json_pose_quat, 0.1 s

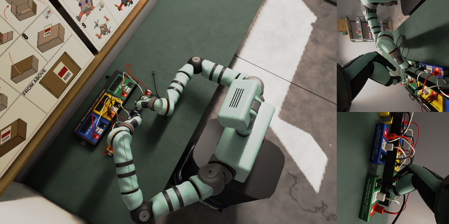R 569 11 62, 46 -50 -74, 77 64 4, 1, tips 13 30 104, 13 49 105, 6 38 53. L 525 161 212, 55 -33 -76, 50 86 -1, 10, tips 12 -24 104, 12 -56 106, 6 -37 62. Base. Camera 262 490 1333, 11 -36 -93, -88 -47 8
{"right": {"position": [0.569, 0.011, 0.062], "rotation": [0.336, 0.403, 0.841, -0.135], "gripper": 0.001, "thumb": [0.013, 0.030, 0.104], "index": [0.013, 0.049, 0.105], "middle": [0.006, 0.038, 0.053]}, "left": {"position": [0.525, 0.161, 0.212], "rotation": [0.330, 0.244, 0.907, -0.092], "gripper": 0.010, "thumb": [0.012, -0.024, 0.104], "index": [0.012, -0.056, 0.106], "middle": [0.006, -0.037, 0.062]}, "base": [0.000, 0.000, 0.000]}

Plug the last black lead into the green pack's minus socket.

{"right": {"position": [0.569, 0.010, 0.059], "gripper": 0.000, "thumb": [0.014, 0.047, 0.098], "index": [0.016, 0.033, 0.099], "middle": [0.006, 0.037, 0.053]}, "left": {"rotation": [0.330, 0.244, 0.907, -0.091], "thumb": [0.012, -0.023, 0.104], "middle": [0.006, -0.036, 0.061]}}
